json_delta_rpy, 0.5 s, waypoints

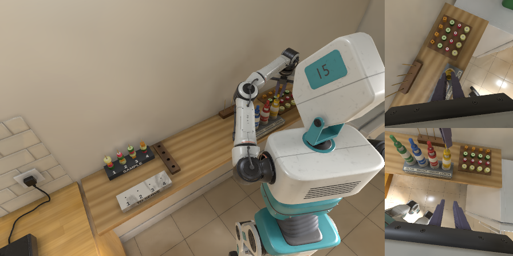R 348 -236 188, 34 15 -93, 41 -91 0, 27. L 551 -104 176, 22 -13 -97, -50 -86 0, 15. Base. Camera -364 464 921, 70 -6 -71, -13 -99 -4

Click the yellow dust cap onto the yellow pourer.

{"right": {"position": {"x": 0.0, "y": 0.1, "z": 0.1}}, "left": {"position": {"x": 0.2, "y": 1.3, "z": -26.2}, "rotation": {"roll": 0.6, "pitch": 0.6, "yaw": 0.0}, "grip": 0.00}, "base": {"forward": 0.0, "left": 0.1, "turn_left": 0.0}}
